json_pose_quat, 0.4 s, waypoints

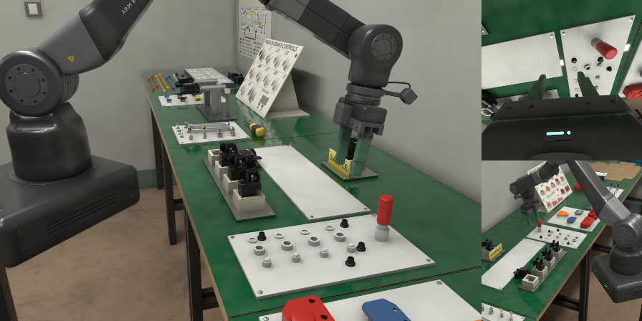R 356 -511 114, -14 9 -99, -73 -69 4, 62. Base. Camera -393 -739 406, 79 50 -35, 54 -84 0
{"arm": {"position": [0.356, -0.511, 0.114], "rotation": [0.014, -0.915, 0.395, 0.080], "gripper": 0.062}, "base": [0.000, 0.000, 0.000]}

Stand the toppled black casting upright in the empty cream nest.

{"arm": {"position": [0.441, -0.370, 0.113], "rotation": [0.051, -0.919, 0.333, 0.207]}}
